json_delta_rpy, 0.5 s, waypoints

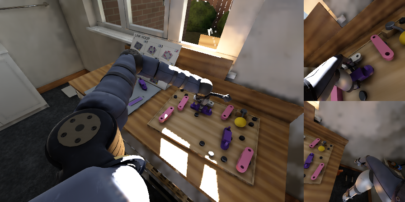R 500 -97 1061, 0 0 -100, 100 0 0, 96, tips 15 -12 123, 21 106 124, 4 106 125, -13 107 122, -28 104 102. L 616 326 764, 0 0 -100, -92 -38 1, 33, tips 15 -20 125, 24 -68 126, 6 -68 125, -10 -40 66, -22 -39 59. Head 56 43. Camera 97 69 1282, 41 60 -69, 83 -56 0

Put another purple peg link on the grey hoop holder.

{"right": {"position": {"x": -0.2, "y": 0.0, "z": 0.1}, "rotation": {"roll": 0.0, "pitch": 0.0, "yaw": -0.5}}, "left": {"position": {"x": 0.2, "y": -0.1, "z": 20.8}, "rotation": {"roll": 0.4, "pitch": -0.3, "yaw": 0.0}, "grip": 0.18, "thumb": {"thumb_x": 1.1, "thumb_y": -12.6, "thumb_z": -2.1}, "index": {"index_x": -1.1, "index_y": 4.9, "index_z": -1.6}, "middle": {"middle_x": 0.0, "middle_y": 4.7, "middle_z": -1.6}, "ring": {"ring_x": 0.1, "ring_y": -0.1, "ring_z": -6.1}, "little": {"little_x": 1.5, "little_y": -0.1, "little_z": -4.3}}, "head": {"pan": -0.2, "tilt": 0.0}}
